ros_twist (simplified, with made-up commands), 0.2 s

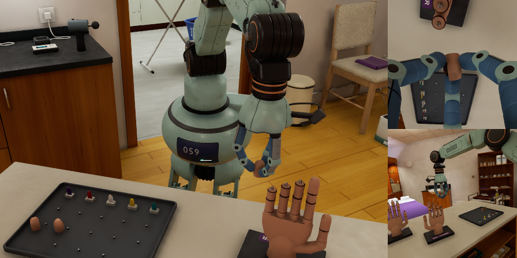R 543 237 259, 0 0 -100, 90 -44 0, 15, tips 0 -16 146, 13 8 146, -13 8 146. Base. Camera 1192 267 684, -85 -21 -48, -25 97 1

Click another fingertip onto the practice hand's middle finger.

twist: {linear: {x: -0.035, y: 0.205, z: 0.048}, angular: {x: 0.03, y: 0.00, z: -1.01}}
gripper: {position: 0.000}
thumb: {thumb_x: 0.000, thumb_y: 0.000, thumb_z: 0.000}
index: {index_x: 0.000, index_y: 0.000, index_z: 0.000}
middle: {middle_x: 0.000, middle_y: 0.000, middle_z: 0.000}
cmd_vel: {linear: {x: 0.000, y: 0.000}, angular: {z: 0.00}}
